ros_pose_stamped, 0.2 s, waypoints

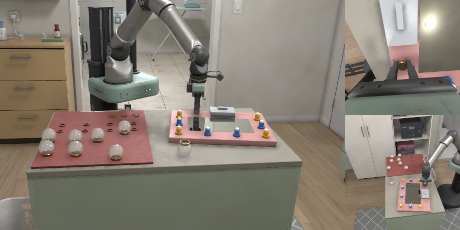R 621 15 40, 0 0 -100, 76 -65 0, 24. Base. Camera 1679 -988 563, -72 60 -35, 63 78 3
pose: {position: {x: 0.6215, y: 0.0150, z: 0.0396}, orientation: {x: -0.908, y: -0.419, z: 0.000, w: 0.002}}
gripper: {position: 0.0244}
base: {forward: 0.0000, left: 0.0000, turn_left: 0.000}

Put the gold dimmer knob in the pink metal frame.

pose: {position: {x: 0.6215, y: 0.0150, z: 0.0300}, orientation: {x: -0.908, y: -0.419, z: 0.000, w: 0.002}}
gripper: {position: 0.0000}
